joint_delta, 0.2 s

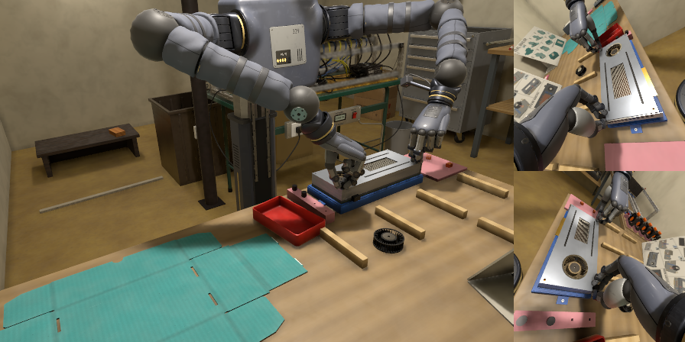R joints 101 46 -123 103 110 -29 -28, 510 -136 74, 0 0 -100, 36 93 0, 4, tips 15 36 124, 24 55 126, 6 53 125, -10 43 56, -22 42 51. L joints 96 45 -117 100 111 -33 -32, 517 120 73, 0 0 -100, -30 95 0, 4, tips 15 -36 124, 24 -54 125, 7 -55 125, -10 -42 56, -22 -41 51. Torso joints 723. Base. Camera 1061 -686 468, -78 46 -43, 53 85 -4

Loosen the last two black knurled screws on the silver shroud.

R445501580455582405316496t501512496i498492497m500496498r500500500l501500500 L573481399545384590732496t501487495i498506498m500505498r500500501l500500500 B500500500
